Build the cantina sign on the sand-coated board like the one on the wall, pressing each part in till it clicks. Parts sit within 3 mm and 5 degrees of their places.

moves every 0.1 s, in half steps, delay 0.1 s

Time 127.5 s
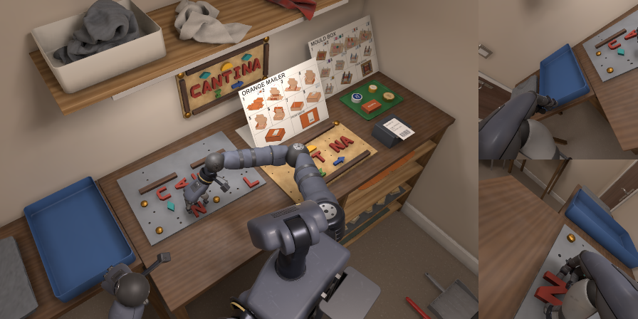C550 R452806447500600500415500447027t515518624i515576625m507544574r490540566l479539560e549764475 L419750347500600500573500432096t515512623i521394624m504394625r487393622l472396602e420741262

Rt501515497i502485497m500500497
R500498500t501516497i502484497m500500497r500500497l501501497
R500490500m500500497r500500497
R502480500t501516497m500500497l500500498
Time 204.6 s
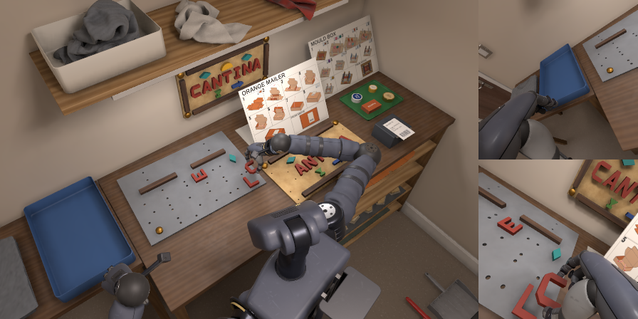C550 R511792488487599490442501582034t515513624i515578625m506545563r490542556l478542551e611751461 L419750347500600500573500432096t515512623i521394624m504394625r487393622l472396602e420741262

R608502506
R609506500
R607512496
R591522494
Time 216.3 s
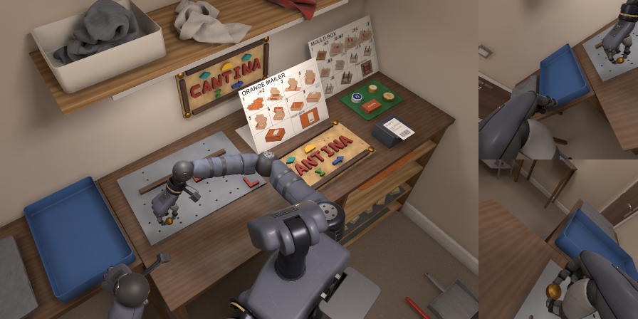C550 R431794428499600500422500437013t515527624i515565626m507544566r490541559l479540553e520763465 L419750347500600500573500432096t515512623i521394624m504394625r487393622l472396602e420741262

R604500524500476498500t501509498i502491497m500501499r499501499l500501499
R604500524500474498500t501511497i501490497m500501498r500501498
R604502526500474498500t501512497i501489497l500501498e586502526
R604502526498476498500t501513497i501488497m500500498r500501498
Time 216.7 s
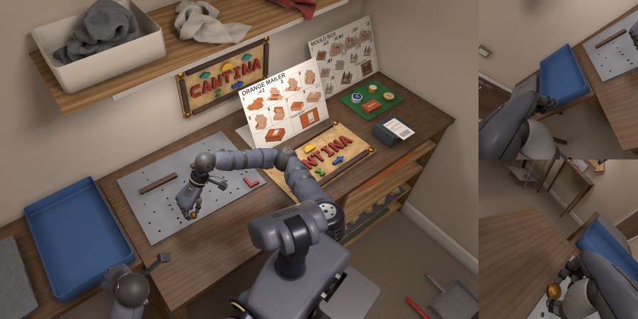C550 R453793433499600501435500424013t515527624i515565625m507545564r490542558l478541553e538766473 L419750347500600500573500432096t515512623i521394624m504394625r487393622l472396602e420741262

R604502524498476498500
R604500526500474498500
R606500526500474498500t501512497
R604500526498476498500
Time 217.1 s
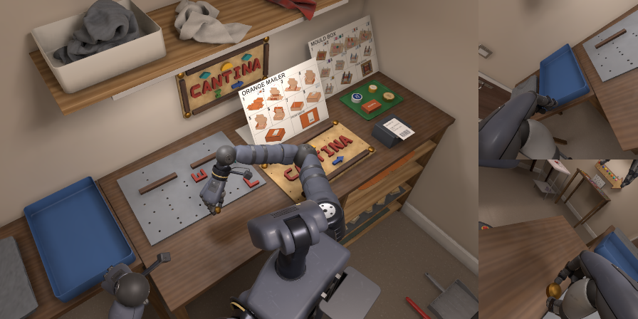C550 R475793438500600501449501414012t515528624i515565626m507545563r490543556l478542551e556766476 L419750347500600500573500432096t515512623i521394624m504394625r487393622l472396602e420741262

R604502524498476498500
R604502526500474500500e589484492
R604500526500474500500
R604500524498476498500
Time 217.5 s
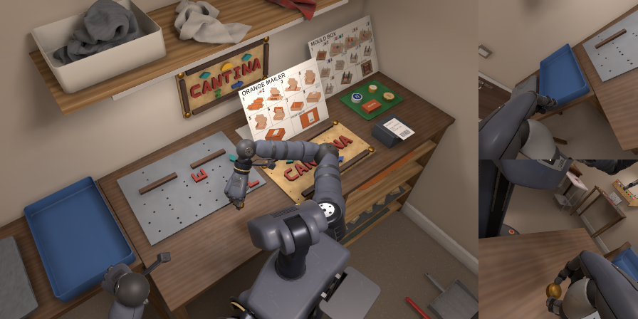C550 R497793443499600501466501406012t515528624i515565626m507545563r490543556l478542551e576764475 L419750348500600500573500432096t515512623i521394624m504394625r487393622l472396602e420741262

R604500524500476498500
R604500526500476498500
R604502526500474498500
R604502526500474498500
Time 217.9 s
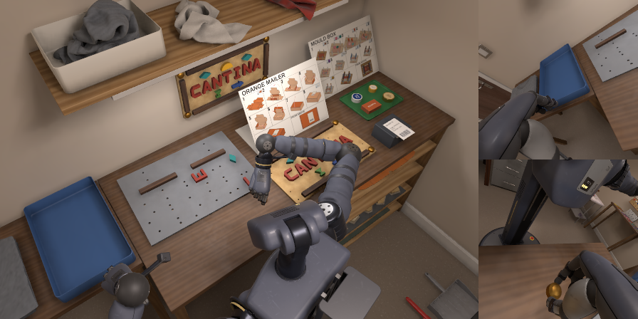C550 R520793448499600501483501402012t515528624i515565626m507545563r490543556l478542551e595759470 L419750348500600500573500432096t515512623i521394624m504394625r487393622l472396602e420741262

R606500526500476498500
R604502526498476498500
R602508523498476498500
R584518519500478498500
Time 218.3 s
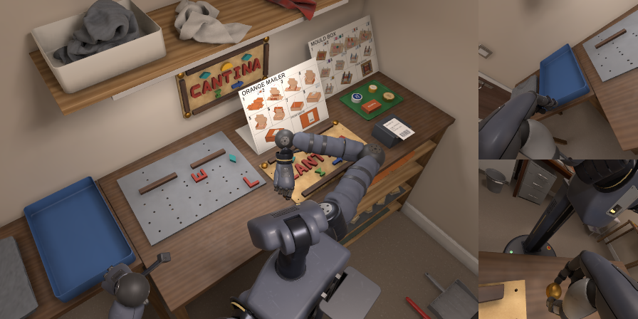C550 R542794454500600500501500400012t515528624i515565626m507545563r490543556l478542551e611751461 L419750347500600500573500432096t515512623i521394624m504394625r487393622l472396602e420741262

R557530514500486498500
R529530507500492500500
R511516505t501510497i502489497
Rt500507498i501492498
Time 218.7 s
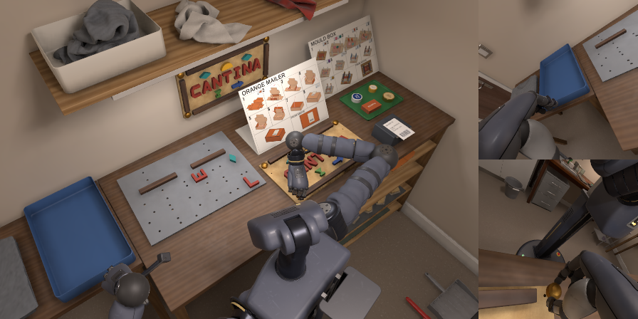C550 R553799456499600501510501401012t515528624i515565626m507545563r490543556l478542551e619745454 L419750347500600500573500432096t515512623i521394624m504394625r487393622l472396602e420741262

Rt500505499i501494499m500500502r500500501l501500501
Rr500499502l501499502
R500504502500500498500t500506499m500500503
R500514504
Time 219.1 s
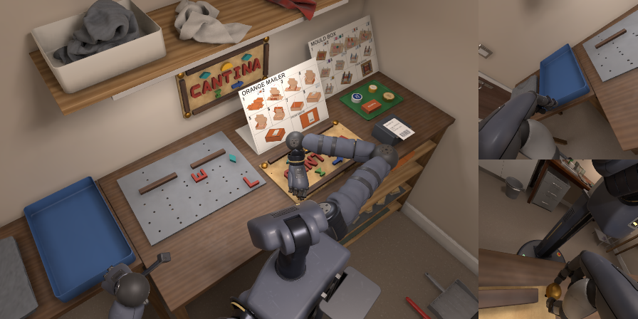C550 R553799456500600501510501401013t515527624i515565626m507545565r490542558l479541553e619745454 L419750347500600500573500432096t515512623i521394624m504394625r487393622l472396602e420741262

R498520504500500498500
R498518502
R498514498
R496512496
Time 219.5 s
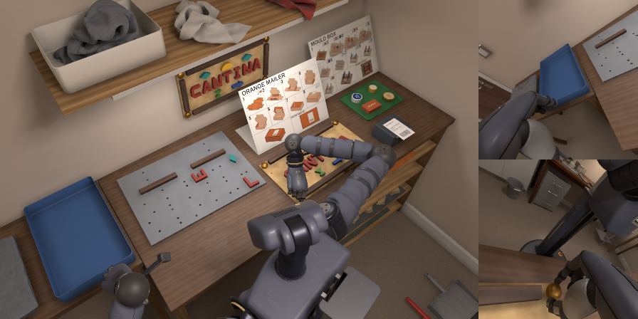C550 R553803457501600501510501401013t515527624i515565626m507545566r490542558l479541553e618746455 L419750348500600500573500432096t515512623i521394624m504394625r487393622l472396602e420741262

R496510498
R500512500
R502510500
hold
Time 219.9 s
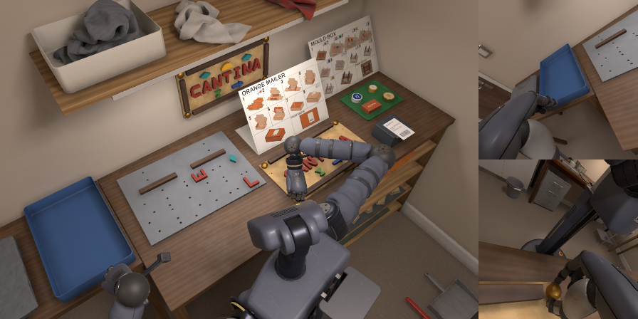C550 R552806457501600501511501401013t515527624i515565626m507545566r490542559l479541553e618747456 L419750348500600500573500432096t515512623i521394624m504394625r487393622l472396602e420741262

Ri501493498r500500501l500500501
Rt501508498i501492498
Rt501507499i501494499
Rt500503499i500497499
Rt500499500i500499500r500500499l500500499
R500498500t500498500i500501500
Rt500497500i500503500
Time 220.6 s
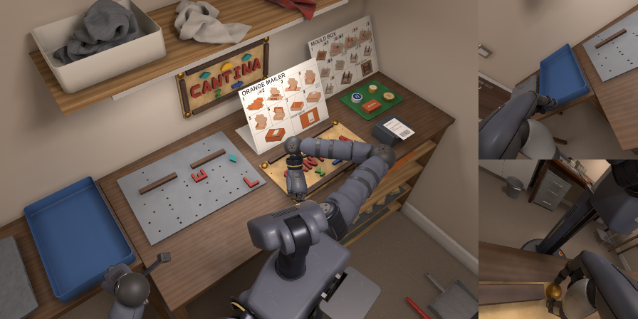C550 R552806456501600501510501401014t515526624i515565626m507545566r490542559l478541554e618746455 L419750347500600500573500432096t515512623i521394624m504394625r487393622l472396602e420741262

R500490500t500497500i500504500
R500478500t500497500i500504500
R498474504t500499500i500504500m500500502r500499503l501499502
R499478508i500502500m499499505r500498503l501499504
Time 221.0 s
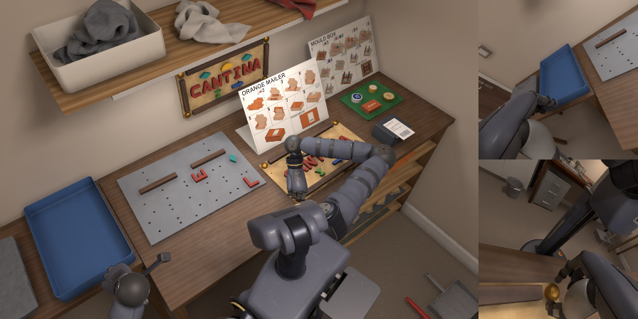C550 R552803457501600501510501401019t514523624i515569626m507545566r490542559l478541553e618746455 L419750348500600500573500432096t515512623i521394624m504394625r487393622l472396602e420741262

R498486518498500500500m499500506r500498504
R495496532m500499505r500499503l500500503
R495506532m500500502l500500502
R498512518m500500502r500500502l500500502
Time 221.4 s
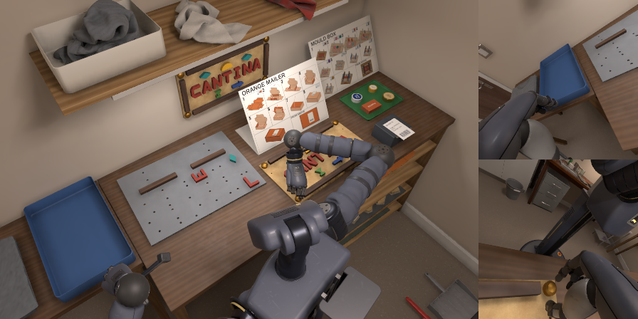C550 R552800460501600500510500401020t514522624i515572626m506544572r490539563l479540557e617747457 L419750347500600500573500432096t515512623i521394624m504394625r487393622l472396602e420741262

R500516504r500500502
R500522500
R500532500m500500501r500501501
R500542504
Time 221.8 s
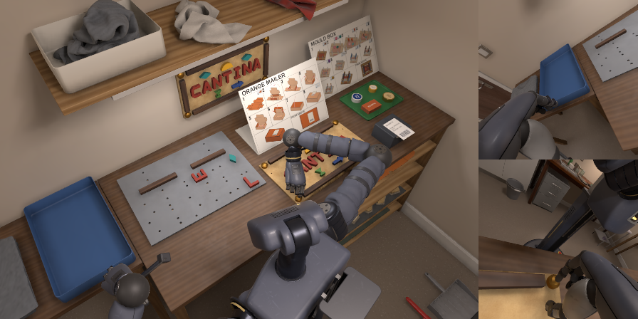C550 R551802462501600499510499401019t514522624i515570625m506544574r490539565l478539559e616748458 L419750347500600500573500432096t515512623i521394624m504394625r487393622l472396602e420741262

R499546506
Ri499504502
R501544512i499506503
Ri498507503
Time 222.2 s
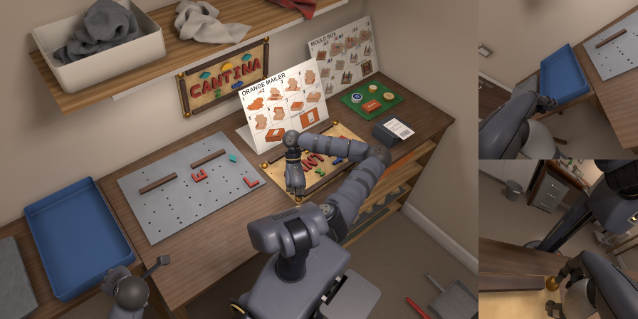C550 R551803461501600498511497401017t514522624i516566623m506544574r490540566l478540559e615749458 L419750346500600501573500432096t515512623i521394624m504394625r487393622l472396602e420741262

Ri499508504
R499534510t501502500i500506503
R499520510t501506499i500501502m500500499r500500499
R499504510t501511498i500496500m500500497r500500497l500500498
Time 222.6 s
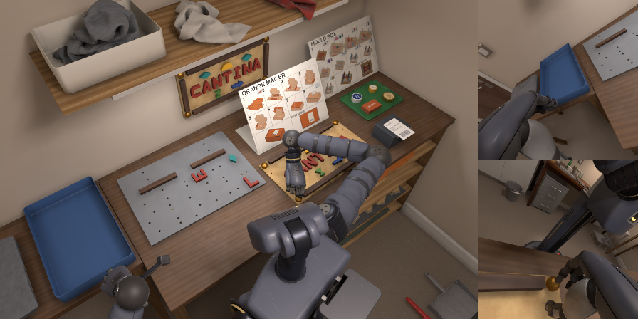C550 R552803461501600497511497401018t514523624i516567624m506544574r490540566l478540559e615749458 L419750346500600500573500432096t515512623i521394624m504394625r487393622l472396602e420741262

R501488506t501512498i501492499l501500497
R498470502506504501500m500500497r500500497
R492454499504508500500t499493501i499504501m500500502r500500502l500500502
R480456500502518500500t499490502r500500502l500500502
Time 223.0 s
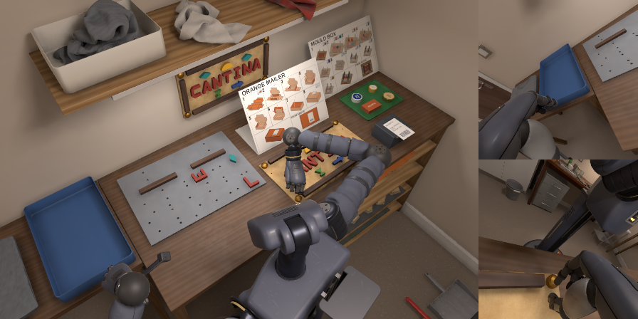C550 R551800463501600499509499400003t516535622i517562623m506544571r490540563l479540556e616748458 L419750348500600500573500432096t515512623i521394624m504394625r487393622l472396602e420741262

R467472504500528500500
R459486506500536500500m500500501r500500502l500500501
R455496505500538500500m500500501
R453498505500538502500
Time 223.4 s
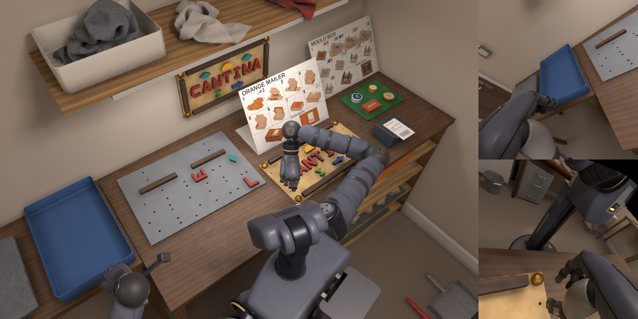C550 R545793464502600500490500400016t515525624i515569625m506544574r490540565l479539559e614749459 L419750348500600500573500432096t515512623i521394624m504394625r487393622l472396602e420741262

R451500505500538502500
R447500506500538500500
R445502506500538500500
R443500506502538502500
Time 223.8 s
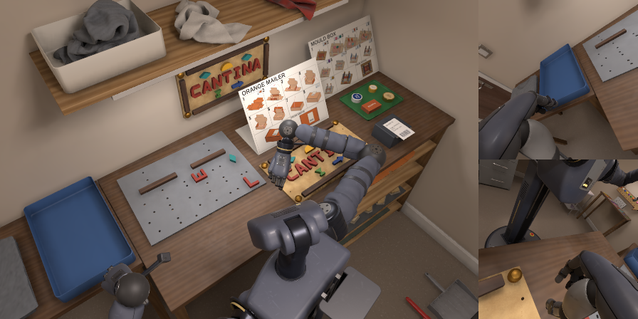C550 R534793465501600499463500407017t515524624i515569625m506543574r490540566l478539559e611751461 L419750347500600500573500432096t515512623i521394624m504394625r487393622l472396602e420741262

R441500506502538502500
R439500505500538502500
R437500507500538500500e476506517
R435500507500538500500
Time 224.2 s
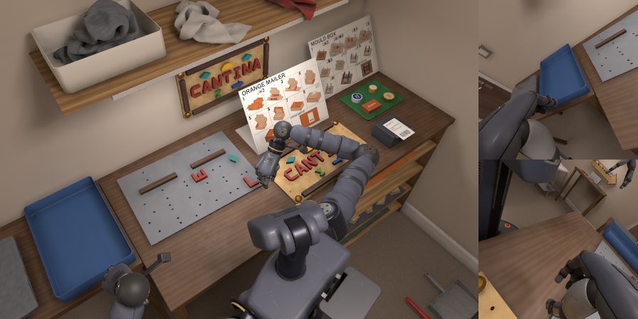C550 R522793466501600499438500422017t515524624i515569625m506543574r490540566l478539559e607754464 L419750347500600500573500432096t515512623i521394624m504394625r487393622l472396602e420741262

R433500507502538502500
R433502507500538500500
R429500506500538500500
R427500508502538502500
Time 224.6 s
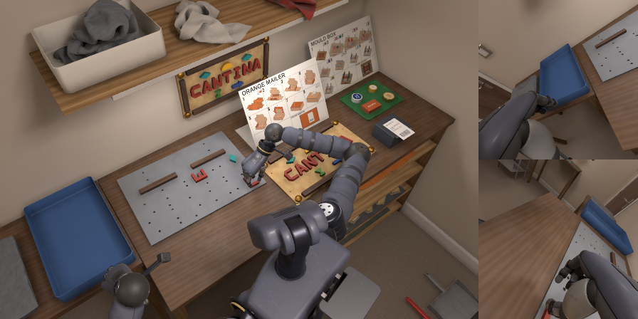C550 R507793468501600499418500442017t515524624i515569625m506543574r490540566l478539559e600756468 L419750347500600500573500432096t515512623i521394624m504394625r487393622l472396602e420741262

R427500508502538502500
R425500508500540500500
R423500508500540500500
R420500509502538500500
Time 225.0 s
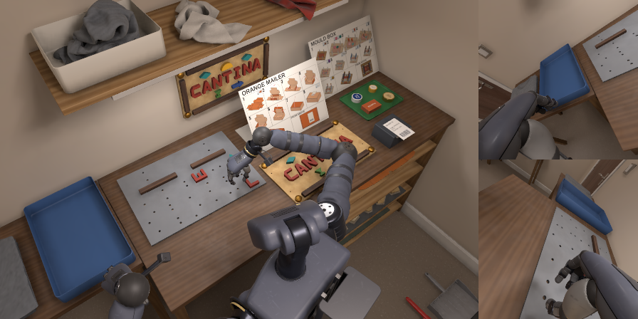C550 R491793470501600499405500468017t515524624i515569625m506543574r490540566l478539559e590760472 L419750347500600500573500432096t515512623i521394624m504394625r487393622l472396602e420741262

R420500509502538500500
R420498509502538502500
R421500507500538502500
R419500509500540500500
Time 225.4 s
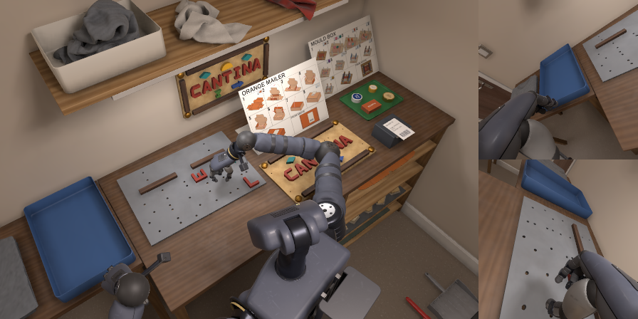C550 R474793472500600499400500496017t515524624i515569625m506543574r490540566l478539559e575762476 L419750347500600500573500432096t515512623i521394624m504394625r487393622l472396602e420741262

R417500509500540500500
R417500509502538500500e416498499
R417500509502538500500e414494495
R417500509502538500500e411492490
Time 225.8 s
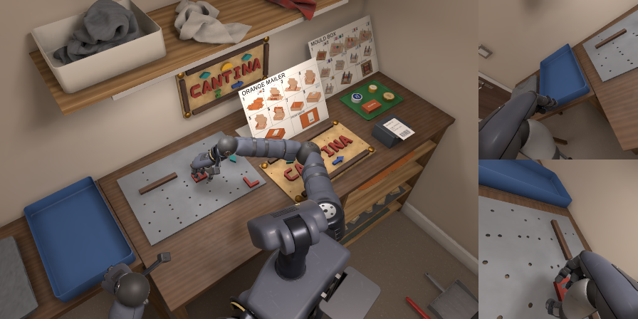C550 R456793474500600499403500525017t515524624i515569625m507543574r490540566l478539559e557763476 L419750348500600500573500432096t515512623i521394624m504394625r487393622l472396602e420741262

R417502509500538500500
R416500511500538500500
R416500511502540500500
R419500509502540500500
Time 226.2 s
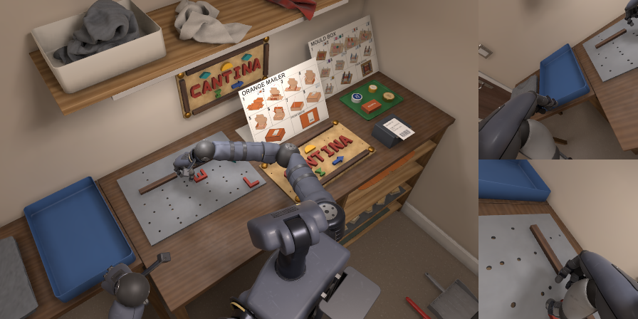C550 R437793476500600499414501551017t515524624i515569625m506543574r490540566l478539559e537762473 L419750347500600500573500432096t515512623i521394624m504394625r487393622l472396602e420741262

R419502509502538500500
R420504509500538500500
R420508509500538500500
R435516509502532500500
